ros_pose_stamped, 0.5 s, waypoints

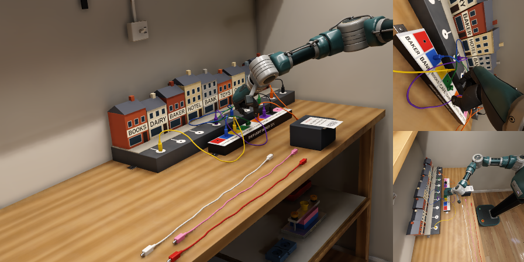R 675 -91 94, 4 -53 -85, 99 11 -2, 12, tips 15 27 124, 15 66 125, 7 44 74, -10 40 66, -21 40 59. Base. Camera -160 1148 550, 62 -71 -32, -77 -64 -8
pose: {position: {x: 0.6755, y: -0.0910, z: 0.0944}, orientation: {x: 0.640, y: 0.717, z: -0.191, w: 0.201}}
gripper: {position: 0.0125}
thumb: {thumb_x: 0.0149, thumb_y: 0.0272, thumb_z: 0.1241}
index: {index_x: 0.0154, index_y: 0.0658, index_z: 0.1251}
middle: {middle_x: 0.0065, middle_y: 0.0435, middle_z: 0.0745}
ring: {ring_x: -0.0099, ring_y: 0.0405, ring_z: 0.0659}
little: {little_x: -0.0213, little_y: 0.0396, little_z: 0.0591}
base: {forward: 0.0000, left: 0.0000, turn_left: 0.000}

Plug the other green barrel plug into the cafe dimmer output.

pose: {position: {x: 0.6800, y: -0.1049, z: 0.0960}, orientation: {x: 0.499, y: 0.835, z: -0.130, w: 0.193}}
gripper: {position: 0.0101}
thumb: {thumb_x: 0.0150, thumb_y: 0.0291, thumb_z: 0.1236}
index: {index_x: 0.0154, index_y: 0.0639, index_z: 0.1246}
ring: {ring_x: -0.0099, ring_y: 0.0395, ring_z: 0.0659}
little: {little_x: -0.0211, little_y: 0.0396, little_z: 0.0591}
base: {forward: -0.0001, left: 0.0000, turn_left: 0.000}
